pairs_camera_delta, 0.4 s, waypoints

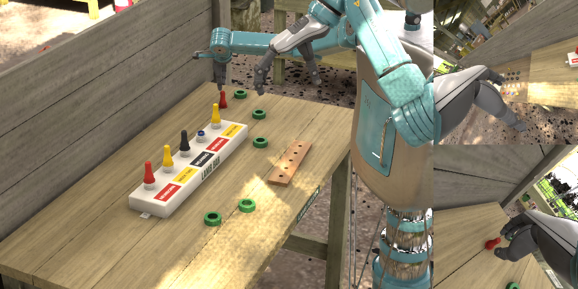R 13 -211 2417, 2 88 48, 10 -48 87, 32, tips 15 23 124, 24 71 126, 7 70 126. L 140 -121 1360, 2 87 49, 97 -14 20, 96, tips 15 12 123, 21 -106 124, 4 -106 125. Base. Camera 1087, -2 -87 -48

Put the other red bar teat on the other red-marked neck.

R: position x=+6 y=+4 z=+28 rotation rx=+0.0 ry=+1.5 rz=+1.0 grip=+1 thumb thumb_x=+0 thumb_y=+0 thumb_z=+0 index index_x=+0 index_y=+0 index_z=+0 middle middle_x=+0 middle_y=+0 middle_z=+0 | L: position x=+0 y=+0 z=+0 | base forward=+0 left=+0 turn_left=+0.0
